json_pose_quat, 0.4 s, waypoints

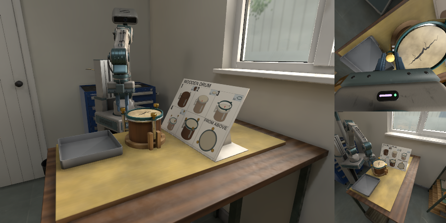R 453 -291 1032, 1 0 -100, 71 70 1, 24. Base. Camera 1157 -790 1252, -64 72 -27, 75 66 0
{"arm": {"position": [0.453, -0.291, 1.032], "rotation": [0.005, 0.387, 0.922, 0.001], "gripper": 0.024}, "base": [0.000, 0.000, 0.000]}

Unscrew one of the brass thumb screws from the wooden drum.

{"arm": {"position": [0.455, -0.291, 1.032], "rotation": [0.002, -0.091, 0.996, -0.005], "gripper": 0.013}}
